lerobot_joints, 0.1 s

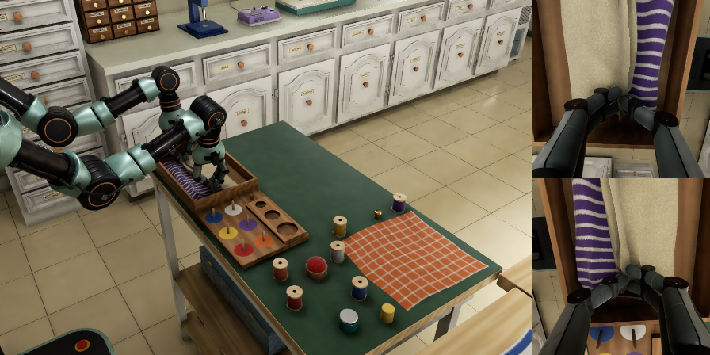R joints 33 -14 75 -2 -107 8, 576 -92 46, 0 17 -99, 100 -2 0, 0, tips 0 0 142, 12 14 145, -12 14 145. L joints 33 -14 74 -2 -107 6, 577 90 45, 0 -17 -99, -100 1 0, 0, tips 0 5 145, 12 -7 147, -12 -9 145. Torso joints 724. Base. Camera 105 -1142 827, 44 70 -56, 84 -54 -2
{"right_j1.pos": 32.9, "right_j2.pos": -14.1, "right_j3.pos": 74.7, "right_j4.pos": -2.1, "right_j5.pos": -106.7, "right_j6.pos": 7.8, "right_grip.pos": 0, "right_thumb_x.pos": 0.0, "right_thumb_y.pos": 0.4, "right_thumb_z.pos": 142.5, "right_index_x.pos": 11.5, "right_index_y.pos": 13.6, "right_index_z.pos": 144.8, "right_middle_x.pos": -11.5, "right_middle_y.pos": 13.9, "right_middle_z.pos": 145.4, "left_j1.pos": 33.2, "left_j2.pos": -14.3, "left_j3.pos": 74.0, "left_j4.pos": -2.2, "left_j5.pos": -106.5, "left_j6.pos": 6.5, "left_grip.pos": 0, "left_thumb_x.pos": 0.0, "left_thumb_y.pos": 5.0, "left_thumb_z.pos": 144.8, "left_index_x.pos": 11.5, "left_index_y.pos": -6.9, "left_index_z.pos": 146.9, "left_middle_x.pos": -11.5, "left_middle_y.pos": -8.9, "left_middle_z.pos": 145.0, "t1.pos": 724.3, "forward.pos": 0.0, "left.pos": 0.0, "turn_left.pos": 0.0}

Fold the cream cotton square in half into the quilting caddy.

{"right_j1.pos": 32.3, "right_j2.pos": -13.5, "right_j3.pos": 75.7, "right_j4.pos": -0.2, "right_j5.pos": -107.1, "right_j6.pos": 7.9, "right_grip.pos": 21, "right_thumb_x.pos": 0.0, "right_thumb_y.pos": -23.4, "right_thumb_z.pos": 145.4, "right_index_x.pos": 11.5, "right_index_y.pos": 23.5, "right_index_z.pos": 146.7, "right_middle_x.pos": -11.5, "right_middle_y.pos": 23.8, "right_middle_z.pos": 146.7, "left_j1.pos": 32.4, "left_j2.pos": -13.5, "left_j3.pos": 75.4, "left_j4.pos": -0.2, "left_j5.pos": -107.0, "left_j6.pos": 6.5, "left_grip.pos": 22, "left_thumb_x.pos": 0.0, "left_thumb_y.pos": 25.1, "left_thumb_z.pos": 145.2, "left_index_x.pos": 11.5, "left_index_y.pos": -23.6, "left_index_z.pos": 146.3, "left_middle_x.pos": -11.5, "left_middle_y.pos": -24.0, "left_middle_z.pos": 146.5, "t1.pos": 724.3, "forward.pos": 0.1, "left.pos": 0.0, "turn_left.pos": 0.0}
